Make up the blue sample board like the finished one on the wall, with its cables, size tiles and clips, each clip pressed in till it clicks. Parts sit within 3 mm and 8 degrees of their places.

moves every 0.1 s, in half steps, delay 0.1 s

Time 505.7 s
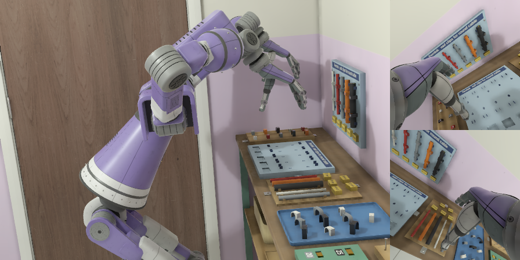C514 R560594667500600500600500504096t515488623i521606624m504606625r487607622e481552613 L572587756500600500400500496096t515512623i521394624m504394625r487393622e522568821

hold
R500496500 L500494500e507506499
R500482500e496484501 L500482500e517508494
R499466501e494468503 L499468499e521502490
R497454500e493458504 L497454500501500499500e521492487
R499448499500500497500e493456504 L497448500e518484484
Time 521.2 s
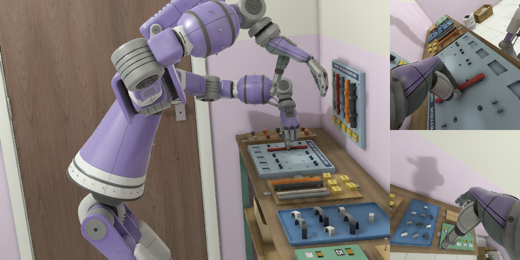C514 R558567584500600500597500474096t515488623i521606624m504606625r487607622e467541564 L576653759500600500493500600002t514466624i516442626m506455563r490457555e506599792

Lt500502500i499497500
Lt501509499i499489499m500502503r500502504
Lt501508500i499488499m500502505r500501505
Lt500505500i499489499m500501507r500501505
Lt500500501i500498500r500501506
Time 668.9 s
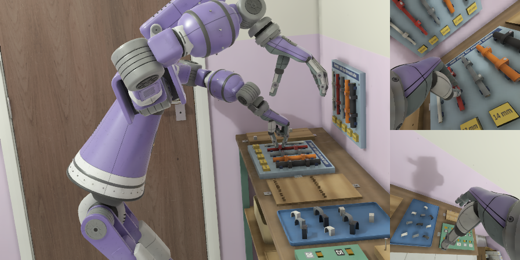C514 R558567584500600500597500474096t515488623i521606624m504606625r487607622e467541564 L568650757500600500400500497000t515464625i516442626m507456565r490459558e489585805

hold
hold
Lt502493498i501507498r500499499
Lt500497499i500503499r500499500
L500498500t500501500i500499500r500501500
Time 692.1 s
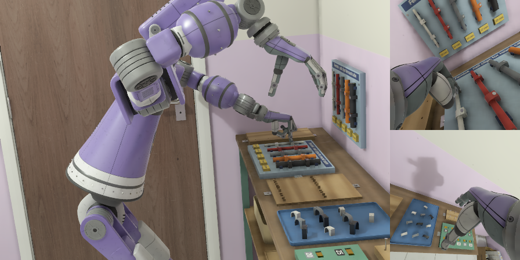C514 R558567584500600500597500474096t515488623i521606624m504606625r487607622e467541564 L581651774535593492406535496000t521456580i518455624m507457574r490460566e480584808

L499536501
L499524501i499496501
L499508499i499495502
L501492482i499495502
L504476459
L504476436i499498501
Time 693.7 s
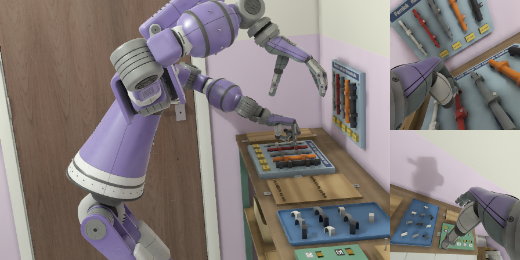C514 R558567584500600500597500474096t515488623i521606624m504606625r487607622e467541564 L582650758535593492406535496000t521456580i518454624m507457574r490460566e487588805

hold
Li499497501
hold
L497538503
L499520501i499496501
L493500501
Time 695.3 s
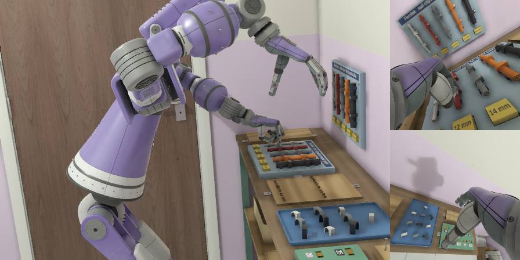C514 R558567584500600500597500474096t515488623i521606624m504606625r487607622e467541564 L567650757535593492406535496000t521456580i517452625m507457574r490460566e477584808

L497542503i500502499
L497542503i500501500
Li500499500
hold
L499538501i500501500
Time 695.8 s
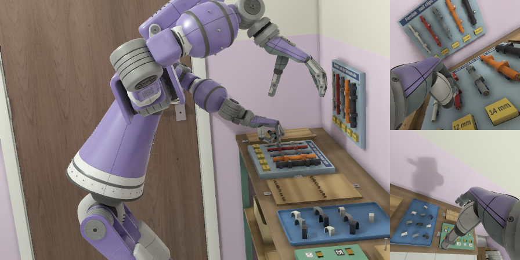C514 R558567584500600500597500474096t515488623i521606624m504606625r487607622e467541564 L567650757536593492407536496000t521456580i517452625m507457574r490460566e477585808

L500526503i500498501
L500512500
L503492483i501503499
L506478460
L506476435i500503499e541512487
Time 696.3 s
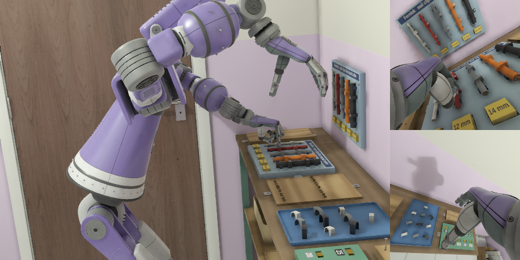C514 R558567584500600500597500474096t515488623i521606624m504606625r487607622e467541564 L567649755533594492406533496000t521456580i518452625m507457574r490460566e479585808

L504490425i499500500e554518483
L504504442i499499500e544524482
L501514467e524522487
L497518486i500499500e510514493
L496520499e501508499
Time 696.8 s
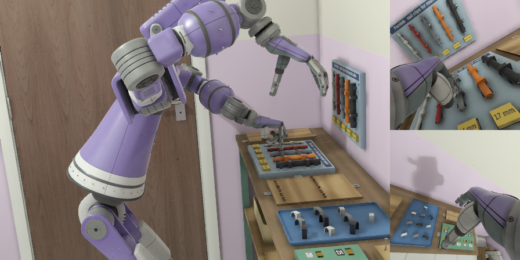C514 R558567584500600500597500474096t515488623i521606624m504606625r487607622e467541564 L568648741533594492406533496000t521456580i518454624m507457574r490460566e488590804

L497520500i500498501
L499524501
L499532501i500498501
L497540503
L499540501i499498501
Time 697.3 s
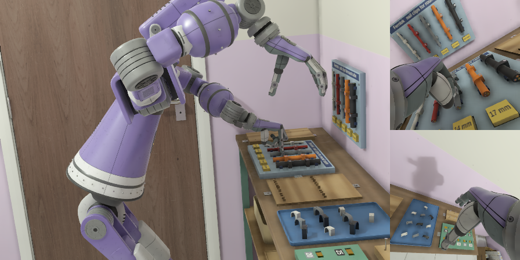C514 R558567584500600500597500474096t515488623i521606624m504606625r487607622e467541564 L567650741535593492407535496000t521456580i518453624m507457574r490460566e488591804

hold
Li499498501
hold
L499538501i499497501
L500526503
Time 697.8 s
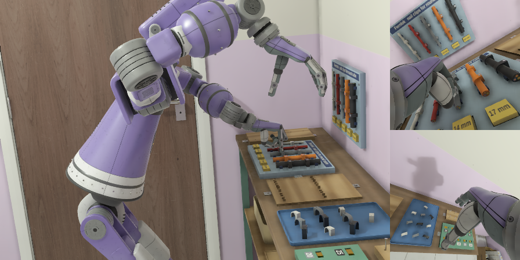C514 R558567584500600500597500474096t515488623i521606624m504606625r487607622e467541564 L567650740536593492407536496000t521456580i517453624m507457574r490460566e488591804

L503512503i499496501
L520496503i499498501
L540480503
L559480500
L568492500i500501500
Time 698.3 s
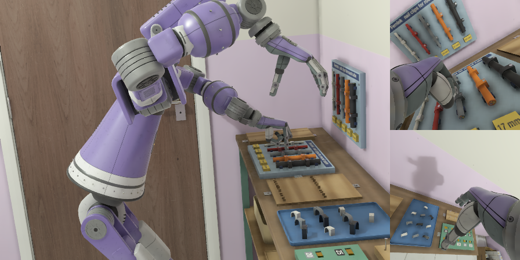C514 R558567584500600500597500474096t515488623i521606624m504606625r487607622e467541564 L575647741533594492406533496000t521456580i517450625m507457574r490460566e492591803

L554504500e533502484
L530510501e518502490
L510516501e507504496
L497518503
L496520501
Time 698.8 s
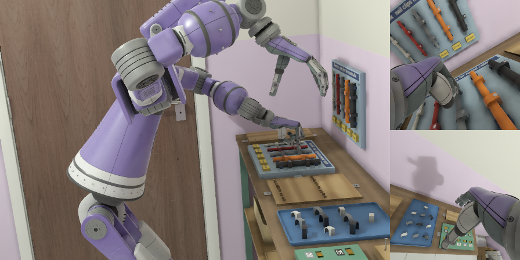C514 R558567584500600500597500474096t515488623i521606624m504606625r487607622e467541564 L582649741533594492406533496000t521456580i517452624m507457574r490460566e497592800

L496524501
L497532503
L497538503
L496540501
hold
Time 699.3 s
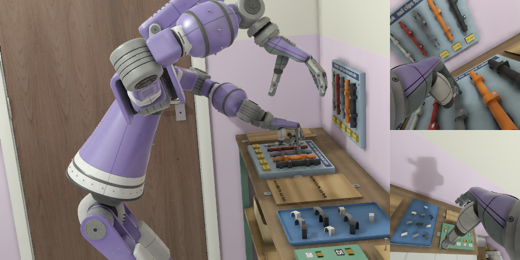C514 R558567584500600500597500474096t515488623i521606624m504606625r487607622e467541564 L582650741536593492407536496000t521456580i517452625m507457574r490460566e496593800

L497538503i500499500
hold
L497536503
L497522503i500499500
L497508500
L500490483
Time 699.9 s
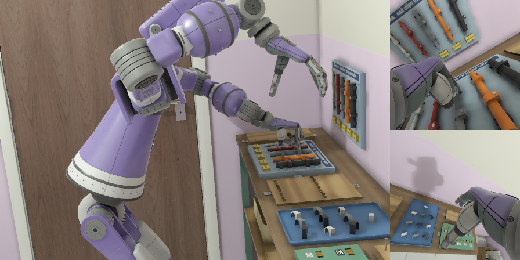C514 R558567584500600500597500474096t515488623i521606624m504606625r487607622e467541564 L582650741534594492406534496000t521456580i517452624m507457574r490460566e496593800

L501474459
L503476435i500499500
L504492425i500499500e550514465
L504506445
L501512467i500499500
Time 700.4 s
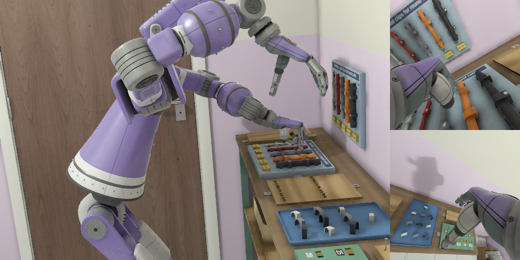C514 R558567584500600500597500474096t515488623i521606624m504606625r487607622e467541564 L583647725533594493406533496000t521456580i518455624m507457574r490460566e506595793

L497516486
L496518499i500499500
L496522501
L497526503
L497534503
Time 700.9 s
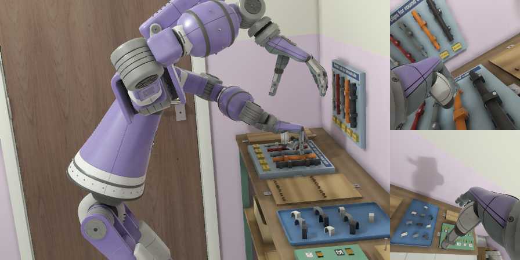C514 R558567584500600500597500474096t515488623i521606624m504606625r487607622e467541564 L583649724535593492406534496000t521456580i518455624m507457574r490460566e506598792

L497540503
L497542503i499497501
Li499496501
hold
Li499498501
L499540504
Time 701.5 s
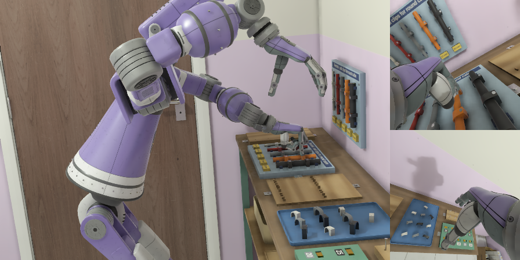C514 R558567584500600500597500474096t515488623i521606624m504606625r487607622e467541564 L583649724536593492407536496000t521456580i517454624m507457574r490460566e506598792

L500528503
L497516503i499496501
L486498503
L467482501e492484514
L448478499i500503499e483486517
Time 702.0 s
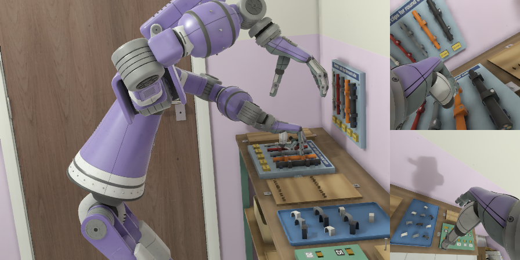C514 R559567584500600500597500474096t515488623i521606624m504606625r487607622e467541564 L578647724533594492406533496000t521456580i517450625m507457574r490460566e505597793

L436490496e476496518
L452504497e480502511
L470514499i500501500e489508503
L486518500e493506501
L492522503
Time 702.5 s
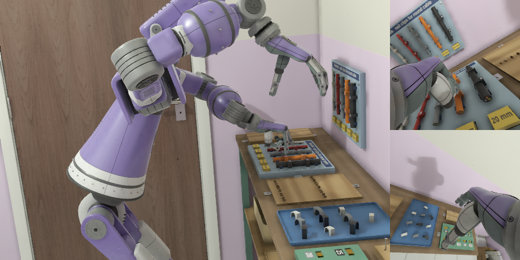C514 R558567584500600500597500474096t515488623i521606624m504606625r487607622e467541564 L568649724533594492406533496000t521456580i517452625m507457574r490460566e501597796

L497520503
L497526503
L499536501
L499542501
L497542503
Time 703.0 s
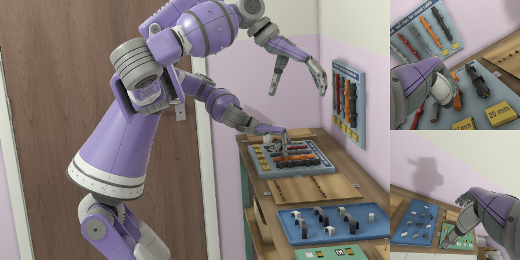C514 R558567584500600500597500474096t515488623i521606624m504606625r487607622e467541564 L568649723536593492407536496000t521456580i517451625m507457574r490460566e500598796

hold
L500542503
hold
L500540503i500502499
L500526503
L500512500i501503499
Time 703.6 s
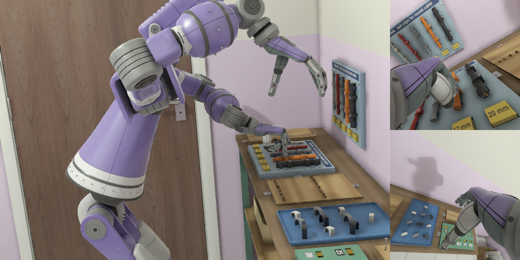C514 R558567584500600500597500474096t515488623i521606624m504606625r487607622e467541564 L567649723536593492407535496000t521456580i517450625m507457574r490460566e500599796

L503492483i500502500
L504476462i501504499e537500477
L507474436e552510459
L504490425i500501500e558524445
L503506441i500499500e541524453
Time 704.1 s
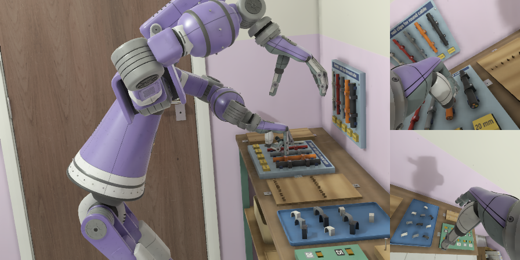C514 R558567584500600500597500474096t515488623i521606624m504606625r487607622e467541564 L568646710533594492406533496000t521456580i518454624m507457574r490460566e510601788

L503512463
L499514487
L494520497
L496522501
L499526501i499498501
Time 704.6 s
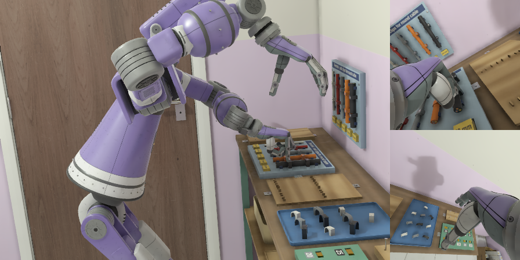C514 R558567584500600500597500474096t515488623i521606624m504606625r487607622e467541564 L568648707534594492406534496000t521456580i518454624m507457574r490460566e512605783

L500534503i499498501
L497542503i499498501
hold
L499542504
Li499497501
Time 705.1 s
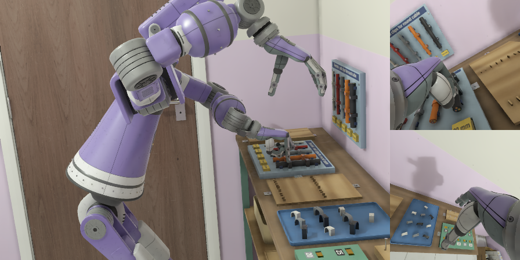C514 R558567584500600500597500474096t515488623i521606624m504606625r487607622e467541564 L568648706536593491407536496000t521456580i517453624m507457574r490460566e511606783

hold
L501540504
L501528504
L504514504e506494500
L521496504e511484500
L541482504e516480496
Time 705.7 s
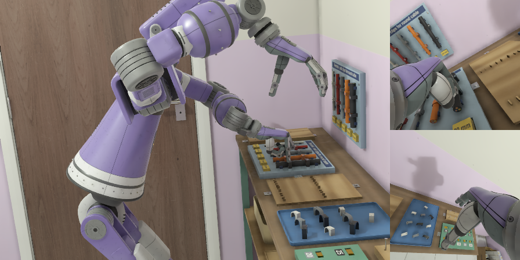C514 R558567584500600500597500474096t515488623i521606624m504606625r487607622e467541564 L569648707533594492406533496000t521456580i517452625m507457574r490460566e513604783

L559480503i500499500e520480492
L566490501i500501500e520486489
L554504500i500502500e514494489
L531510500
L510516501
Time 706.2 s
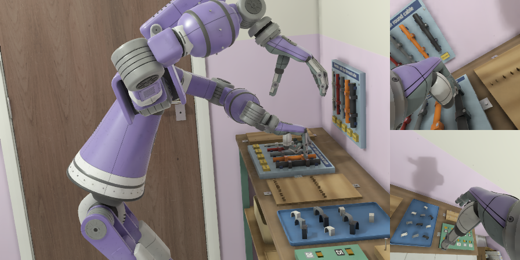C514 R558567584500600500597500474096t515488623i521606624m504606625r487607622e467541564 L583647707533594492406533496000t521456580i517452625m507457574r490460566e517601781

L499520501
L496520501
L496526501
L499534501i500499500
L497540503
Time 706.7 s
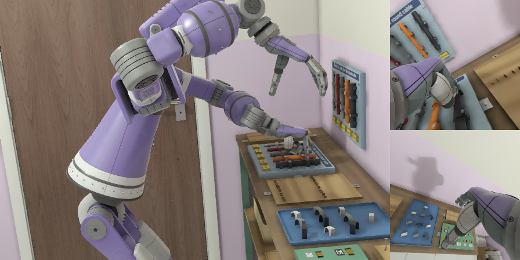C514 R558567584500600500597500474096t515488623i521606624m504606625r487607622e467541564 L584648707535593492406535495000t521456580i517452625m507457574r490460566e516603780

L496542501i500499501
hold
hold
hold
L500524503i500501500
